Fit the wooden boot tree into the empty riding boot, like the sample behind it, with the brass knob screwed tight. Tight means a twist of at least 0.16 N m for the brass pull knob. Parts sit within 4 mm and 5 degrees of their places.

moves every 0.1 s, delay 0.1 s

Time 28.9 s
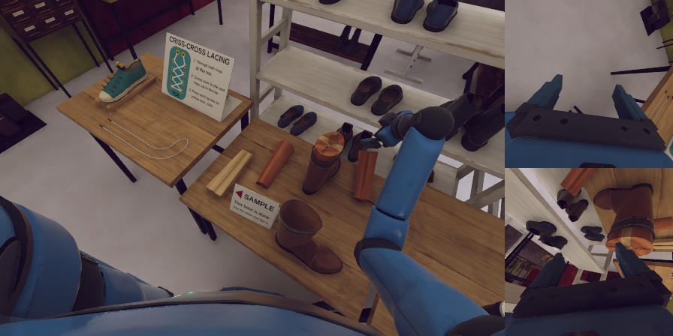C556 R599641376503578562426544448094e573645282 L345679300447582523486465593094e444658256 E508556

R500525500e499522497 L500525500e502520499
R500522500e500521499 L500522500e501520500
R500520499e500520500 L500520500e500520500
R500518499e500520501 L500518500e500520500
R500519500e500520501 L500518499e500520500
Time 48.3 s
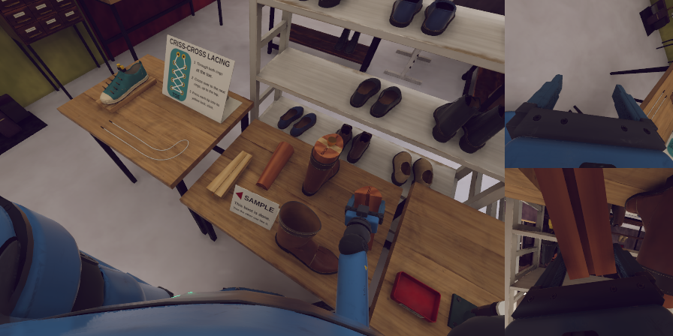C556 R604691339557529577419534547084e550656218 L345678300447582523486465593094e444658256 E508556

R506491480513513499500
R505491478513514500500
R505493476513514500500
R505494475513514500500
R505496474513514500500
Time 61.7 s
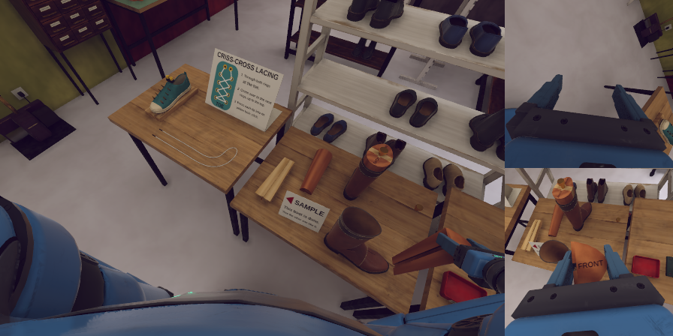C556 R629653294516572568597500478055e560659239 L345678300447582523486465593094e447658256 E508556

B489550501
B489549501
B490548500
B490547500
B490545500
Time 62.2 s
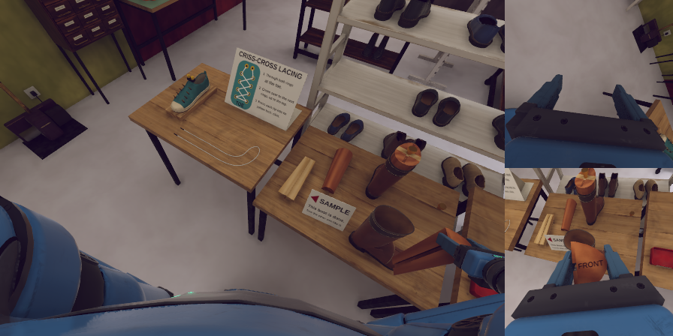C556 R629653294516572567597500478055e557659238 L345679300448582523486465593094e444658256 E508556

B491542500
B492539500
B493535500
B493532500
B494528500
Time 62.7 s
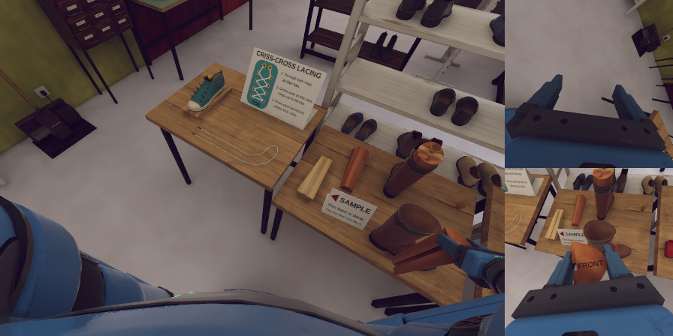C556 R629653294516572567597500478055e558659238 L345679300448582523486465593094e444658256 E508556

B495524500
B496519500
B496515500
B498511500
B499506500
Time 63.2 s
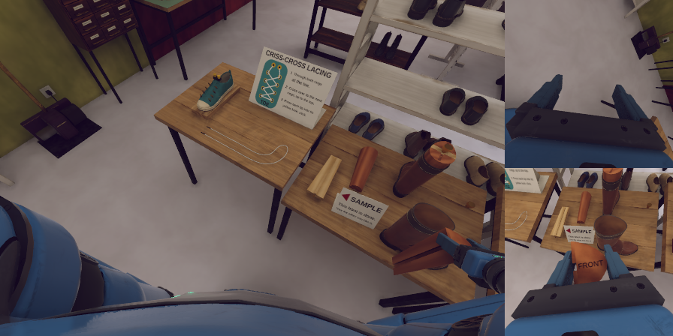C556 R629653294516572568597500478055e558659239 L345679300448582523486465593094e444658256 E508556

hold
hold
hold
hold
hold
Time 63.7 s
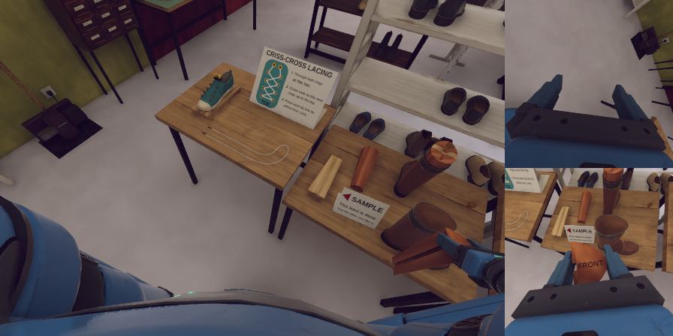C556 R629654294516572567597500478055e557659238 L345678300447582523486465593094e443658256 E508556

hold
hold
hold
hold
hold
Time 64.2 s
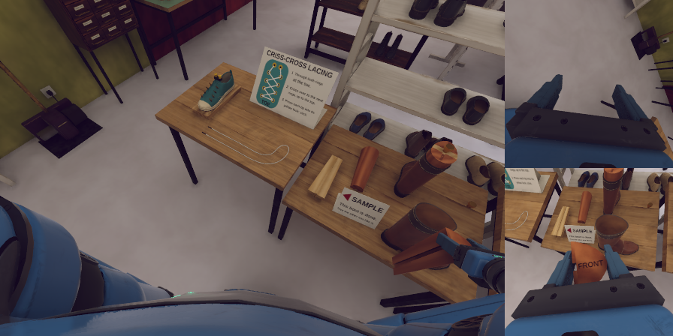C556 R629653294516572567597500478055e557659238 L345678300447582523486465593094e444658256 E508556

hold
hold
hold
hold
R500491512500501500500
R500483526500502500500
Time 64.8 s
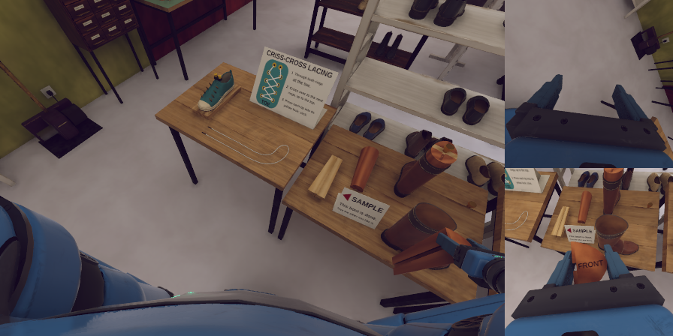C556 R629652296516572567597500477055e559659239 L345678300447582523486465593094e444658256 E508556

R501478535500503500500
R502475540500504500500
R502471544500504499500
R504470544501504499500
R509469542501505500500
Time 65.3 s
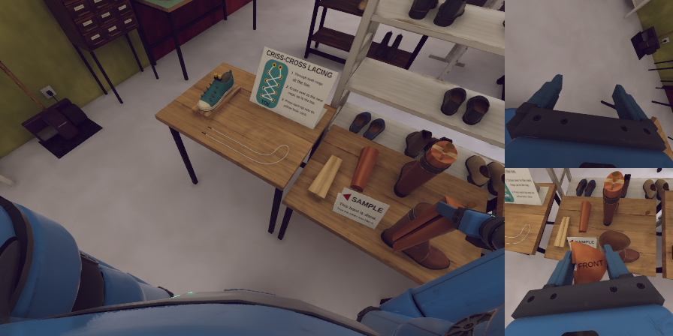C556 R630640316521573566596499471055e574656250 L345678300447582523486465593094e444658256 E508556

R514469539501505500500
R525470532501506499500
R536473523500507499500
R546480508500506499500
R551488495500506500500
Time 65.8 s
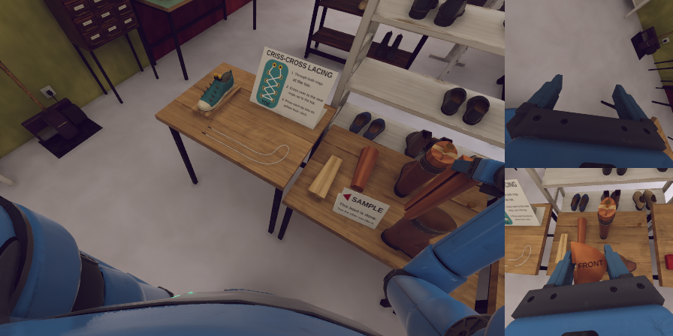C556 R643625334528572563592499460055e592646267 L345679300447582523486465593094e444658256 E508556

R551495486501506500500
R548501482501505499500
R540508482500505499500
R529514485499505499500
R515520491
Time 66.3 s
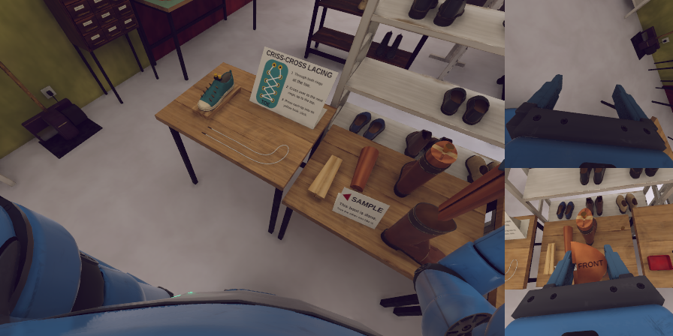C556 R669626327535572560587498451055e600642264 L345678300447582523486465593094e444658256 E508556

R504526495500502500500
R500532498
R499535499500500500500
R499539498
R500542498
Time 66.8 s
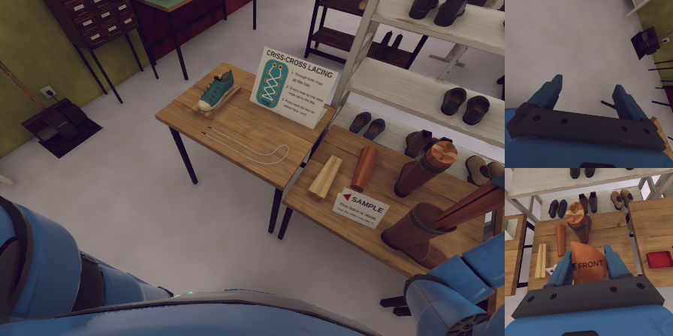C556 R671645326536572559586498450055e592648259 L345678300447582523486465593094e444658256 E508556

R500543499
R499542500
R498541499
R499539499
R499538499
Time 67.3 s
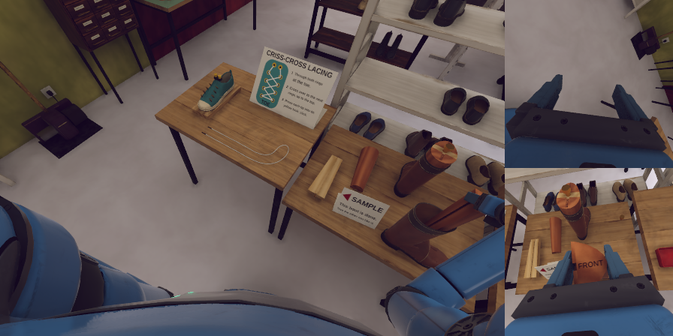C556 R671666326536572560586498450055e583652254 L345678300447582523486465593094e444658256 E508556

R499537499
R500533499
R500528499
R500523499
R500520499
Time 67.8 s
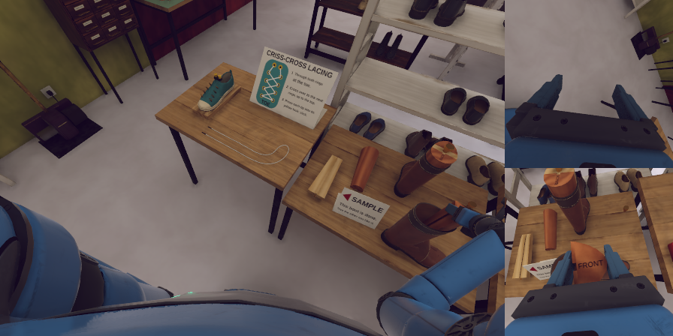C556 R671685326536572560586499450055e580654252 L345678300447582523486465593094e444658256 E508556

R500516498
R500513498
R500508499
hold
R500501499
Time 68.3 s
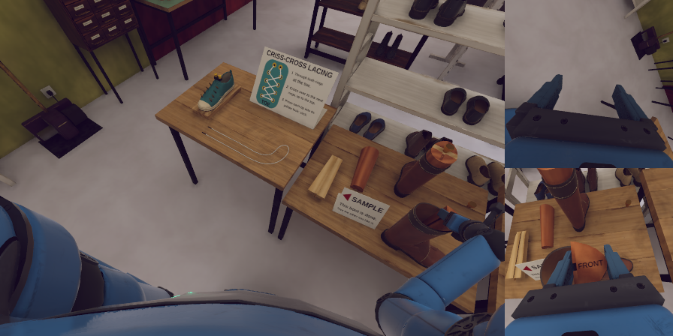C556 R671692326536572560586499449055e580654252 L345678300447582523486465593094e444658256 E508556

hold
hold
E492500
E468498
E435497
E404495
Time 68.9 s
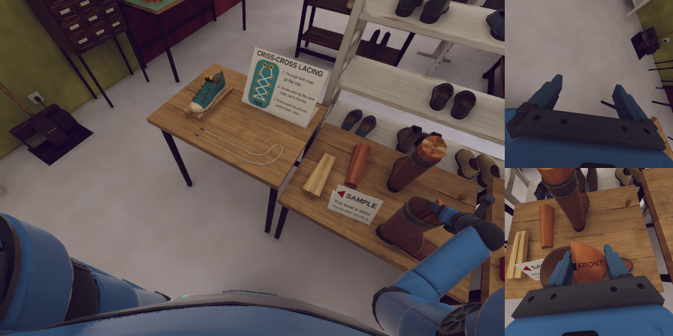C556 R659693345529572564592499460055e578654261 L338679281445582517476465591094e442659249 E502556

E386495
E387495
E406496
E440497
hold
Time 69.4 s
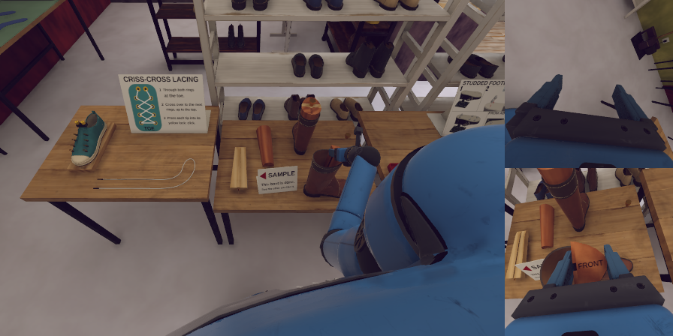C554 R576693412491572569599499515055e551654298 L337679188445582485431465564094e442659216 E470554

hold
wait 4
R500501499500500499539
hold
hold
hold
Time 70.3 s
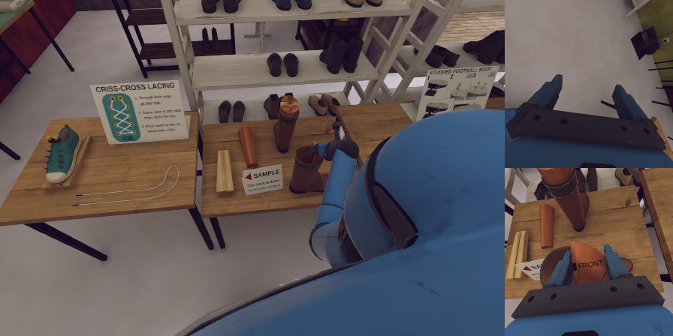C554 R572693414489572569599499517059e550655299 L338679185445582484430465562094e443659215 E468554

hold
hold
R500499500
R500489500
R500478500
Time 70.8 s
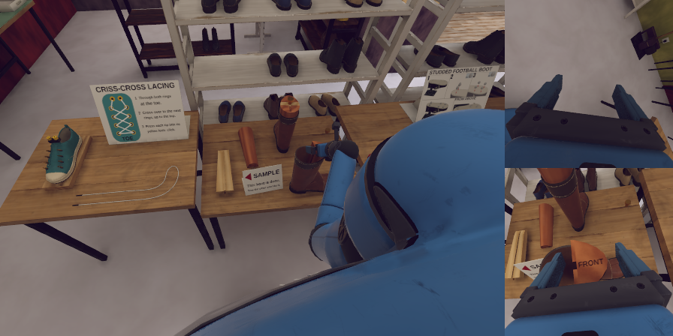C554 R572693413490572569599498517094e549655299 L338679185445582484430465562094e443659214 E468554

R500470500500499499500
R500467500500498498500
R498474500498491492500
R496483499497483484500
R493488499498479480500
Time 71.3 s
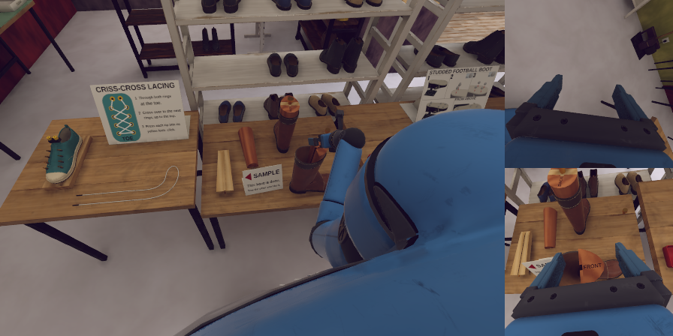C554 R571677413490575566594486530094e550653302 L338679185445582484430465562094e443659215 E468554

R489489498498478480500
R485487497498478480500
R482487497498479481500
R487491498499487488500
hold
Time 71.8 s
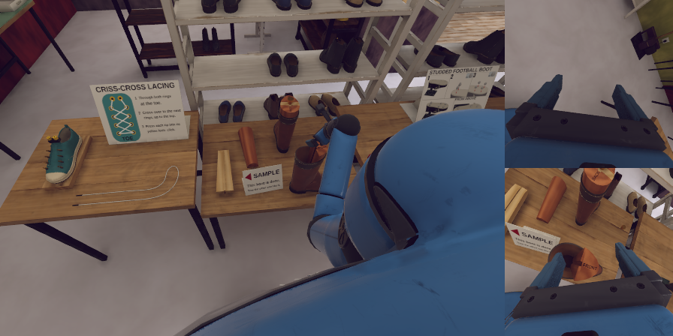C554 R564671412493579560568460561094e548653304 L338679185445582484430465562094e443659215 E468554

R500500500500499500500
hold
hold
hold
B503497503
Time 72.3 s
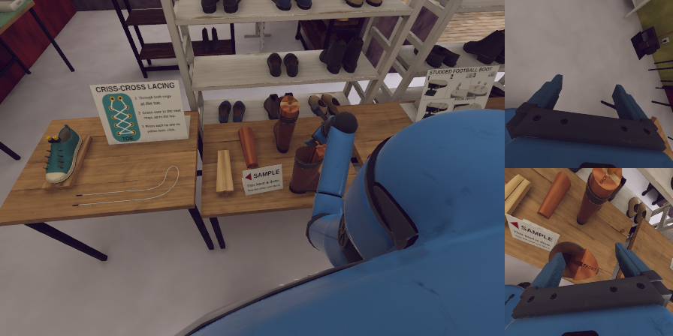C554 R564671412493579560567459562094e548653304 L338679185445582484430465562094e443659214 E468554

B507492508
B513486514
B519481519
B524476524
B528471529
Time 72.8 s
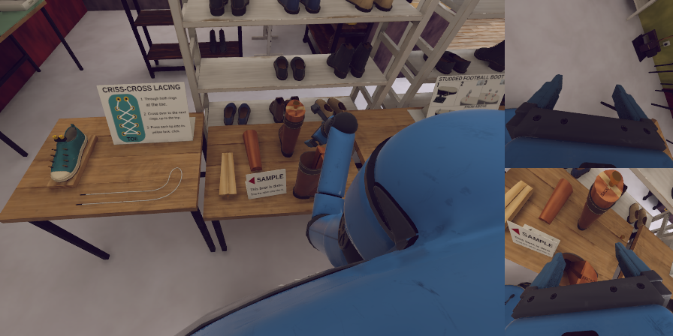C554 R564671412493579561567459562094e548653305 L338679185445582484430465562094e443659215 E468554

B532468533
B536465537
B538463539
B539461540
B540461541
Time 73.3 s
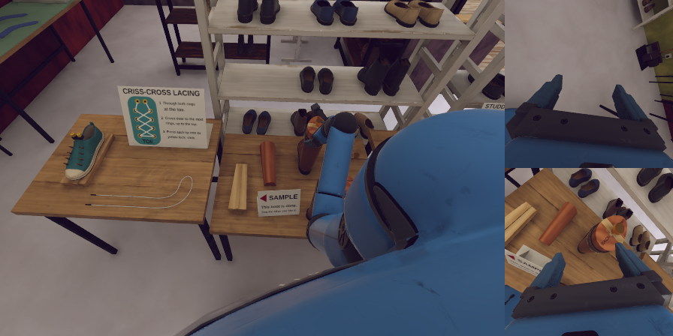C554 R564671412493579560567459562094e548653305 L338679185445582484430465562094e443659215 E468554

B540461541
B538462540
B536463538
B534466535
B530470531
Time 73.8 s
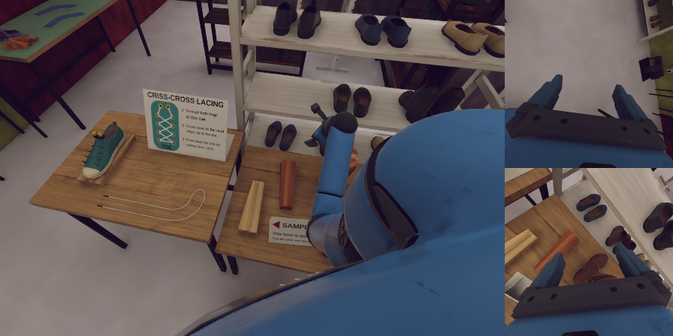C554 R564671412493580560567459562094e547653307 L338679184445582484430465562094e443659216 E468554

B526474527
B521479522
B516484517
B510489511
hold
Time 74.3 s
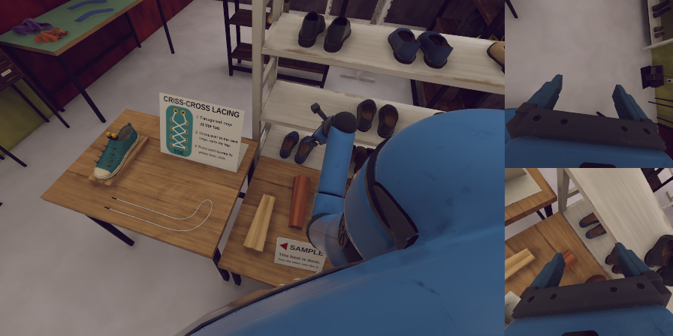C554 R564672412493580560567459562094e548653304 L338679184445582484430465562094e443659214 E468554

R500498497
hold
hold
hold
hold
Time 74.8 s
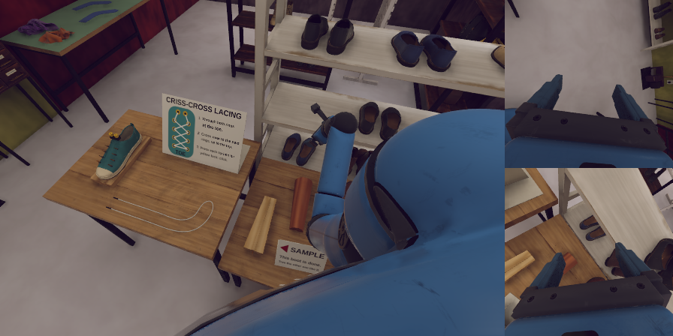C554 R564671412493579560567459562094e548653305 L339679185445582484430465562094e443659215 E468554

hold
hold
hold
hold
hold
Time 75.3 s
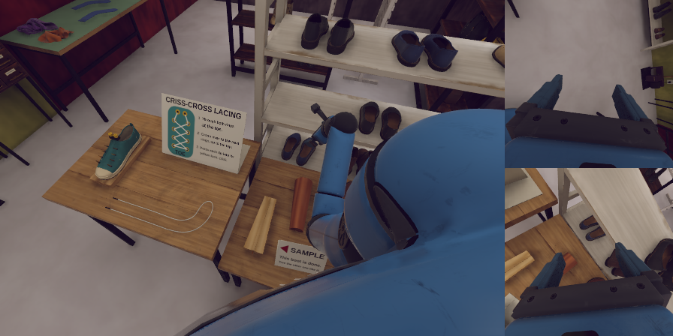C554 R564671412493579560567459562094e548653304 L338679185445582484430465562094e443659214 E468554

R500503500e500503500 L500503500e500503500
R500510501e500510500 L500510501e500510500
R500518501e500517500 L500517501e500517500
R500523500e500521499 L500523500e501520500
R500525499e500521498 L500526499e502521501
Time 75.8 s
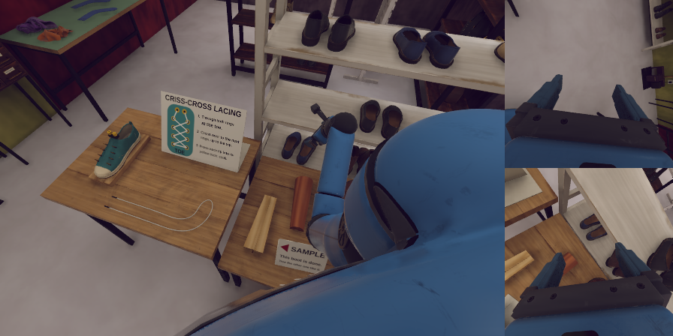C554 R564672412493579560567459562094e548654304 L338680185445582484430465562094e443660214 E468554

R500522499e500521499 L500522499e501520500
R500519500e500520500 L500519500e500520500
R500519500e500520501 L500518500e500520500
R500520501e500520500 L500520500e500520500
R500519500e500520500 L500519500e500520500
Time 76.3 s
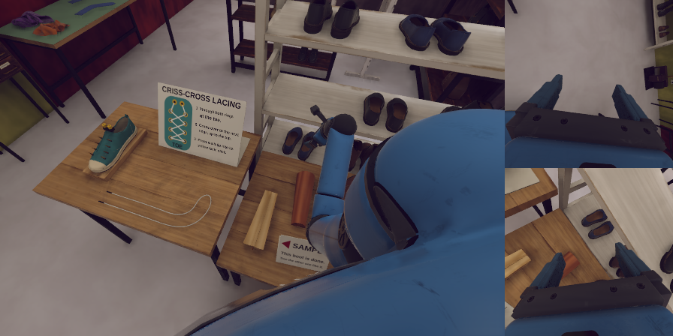C554 R564673412493579560567459562094e548653304 L338681185445582484430465562094e443659215 E468554

R500514500e501519502 L500514500e499520500
R500507500e501513502 L500507500e498514499
hold
hold
hold
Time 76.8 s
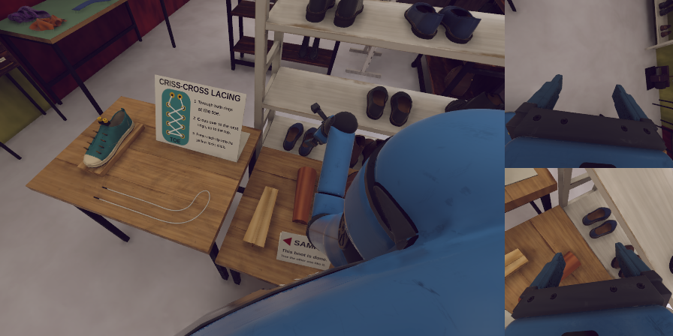C554 R564671412493579560567459562094e548653305 L338679185445582484430465562094e443659214 E468554

hold
R500512498498489493500
R499523496497479487500
R499527496497475485500
R499527495496475485500
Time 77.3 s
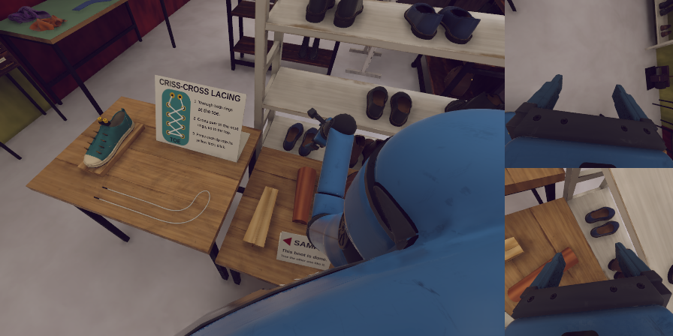C554 R563679411491583555541453578094e548653304 L338679185445582484430465562094e443659214 E468554

R499526496497475485500
R499525496497475485500
R499525495497475485500
R499525495497475485500
R500526495497474485500
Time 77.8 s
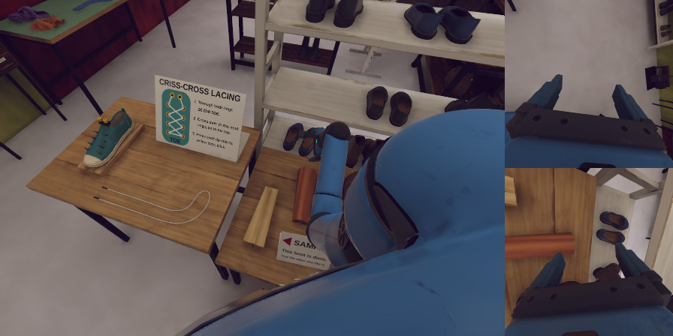C554 R563694408491589545486454588094e548652305 L338679185445582484430465562094e443659215 E468554

R500525496497474486500
R500525496496475486500
R500524495496475486500
R500524495496474486500
R501524495496474487500
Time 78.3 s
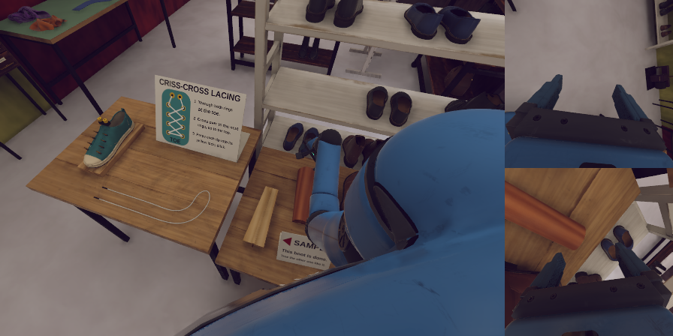C554 R563707406495593536439468573094e547652307 L338679185445582484430465562094e443659214 E468554

R501523496495475487500
R501523495495476487500
R501520496495478489500
R501516497495481491500
R501513497496484493500
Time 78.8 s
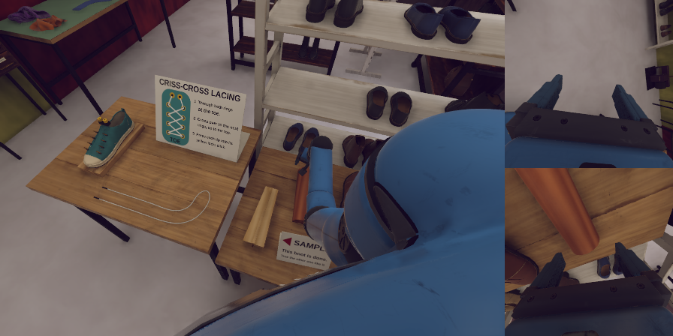C554 R563719404503596527408492539094e547650311 L338679185445582484430465562094e443659214 E468554

R501510497497488494500
R500505499498494496500
R500502500499498499500
hold
R500500500500500500500
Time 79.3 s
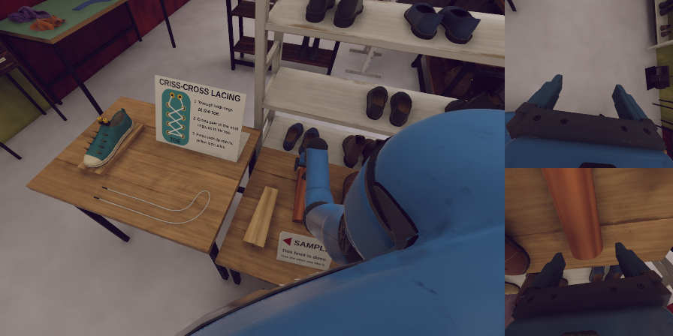C554 R563723403506597523403500525094e546649313 L338679185445582484430465562094e443659215 E468554

hold
hold
R505499501504501499500
R510498501507501498500
R508498500505500499500
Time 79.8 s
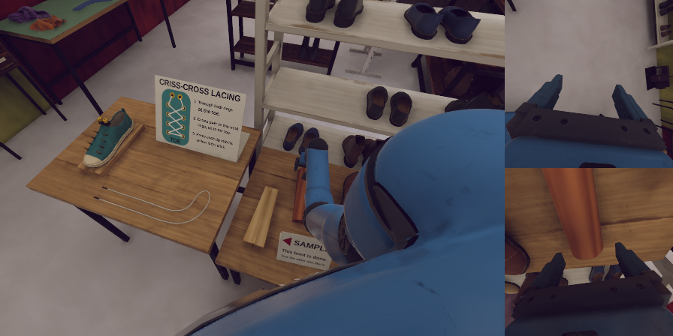C554 R566723404508596528403500526094e547651310 L338679185445582484430465562094e443659214 E468554

R503499500502500500500
hold
hold
R502512501
R503523502
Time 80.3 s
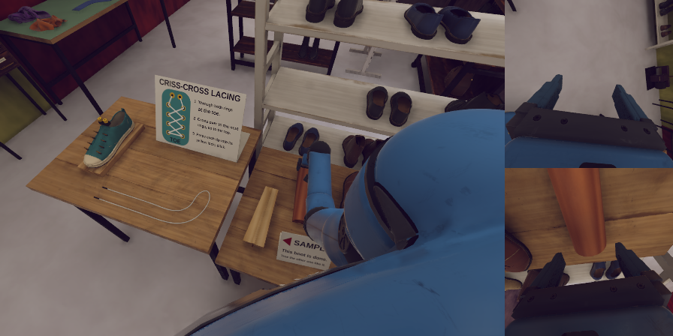C554 R567724404508595530403500526094e547651310 L338679185445582484430465562094e443659215 E468554

R502526502
R501525501
R500522500
R500520499
R500517500
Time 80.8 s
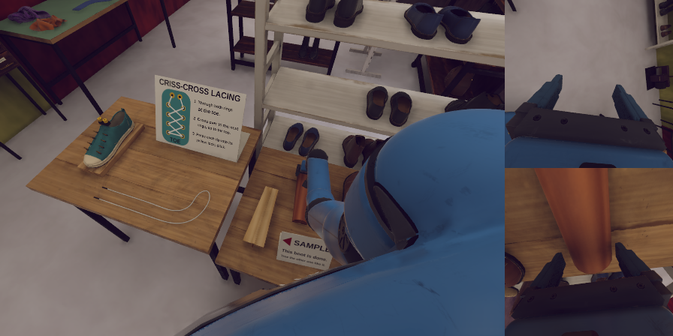C554 R567737404508595530403500526094e548647316 L338679185445582484430465562094e443659214 E468554

R500515500
R500509500
R500504500500501499500
hold
hold
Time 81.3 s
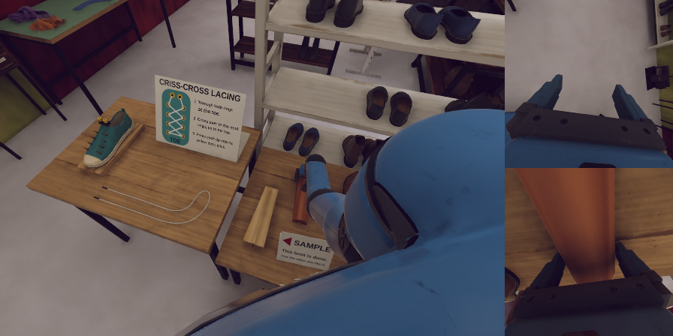C554 R567742405509595530403501526094e549645320 L338679185445582484430465562094e443659215 E468554

hold
R500500500500500500460
R500500500500500500460
R500500500500500500460
hold
R501500500500500500490
R500500500500500500490
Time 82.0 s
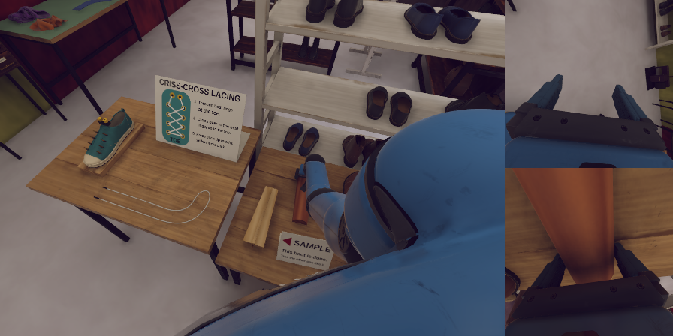C554 R567742405508595530403500526090e549645320 L338679185445582484430465562094e443659215 E468554

R500498500501500500490
R500488500506500499500
R500476501512501497500
R500468500515501495500
R502464500517502495500
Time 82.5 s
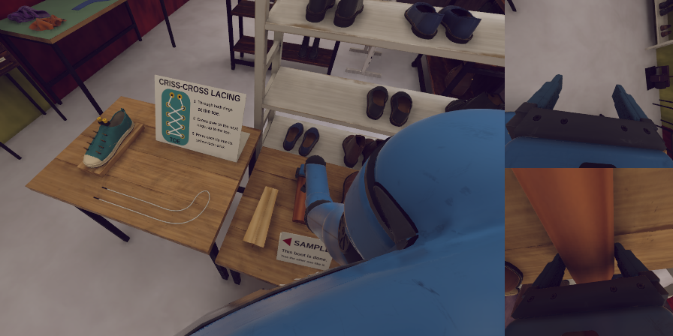C554 R567734404513589543404501527090e546652306 L338679185445582484430465562094e442659214 E468554

R505464499517503495500
R508466499516505494500
R510469500516506493500
R510470499515507493500
R509471497515507492500
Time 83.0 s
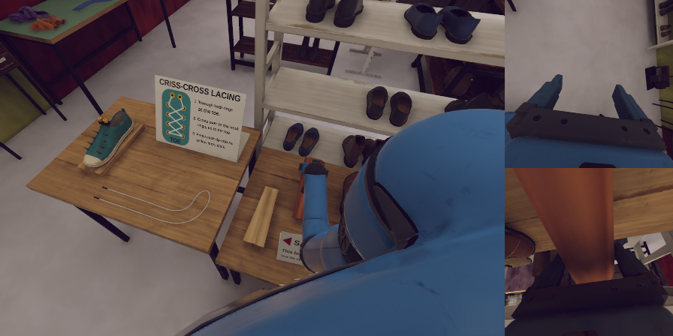C554 R571717404526573564406502535090e542658288 L338679185445582484430465562094e443659214 E468554

R508472496515507492500
R507474496514508492500
R505475496514508492500
R503476495514508491500
R502478494514508491500
